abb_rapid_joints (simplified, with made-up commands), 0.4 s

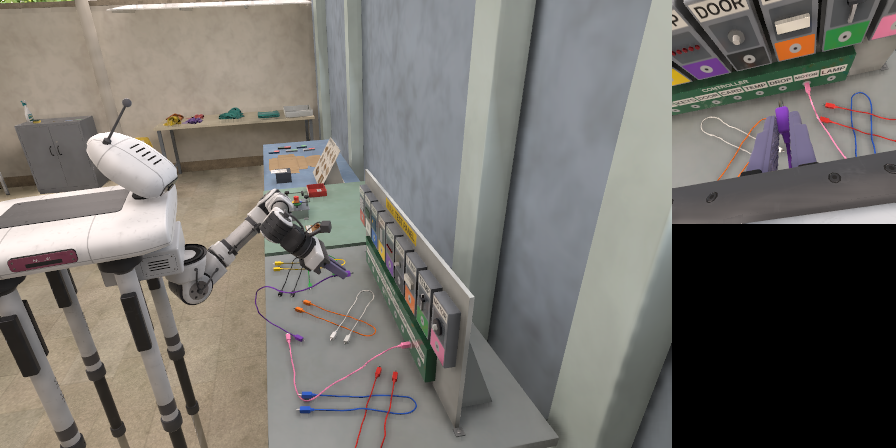R joints -26 116 62 119 100 101 -87, 651 -254 300, 71 -8 -70, -11 -99 0, 13. Torso joints 565. Base. Camera 375 -1157 879, 26 87 -42, 95 -30 -4
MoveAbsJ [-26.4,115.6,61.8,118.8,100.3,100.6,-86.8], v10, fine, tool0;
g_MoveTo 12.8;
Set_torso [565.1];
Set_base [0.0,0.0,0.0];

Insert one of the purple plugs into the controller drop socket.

MoveAbsJ [-27.5,108.7,74.0,123.9,110.8,93.7,-90.4], v300, fine, tool0;
g_MoveTo 0.0;
Set_base [0.2,-0.1,0.0];
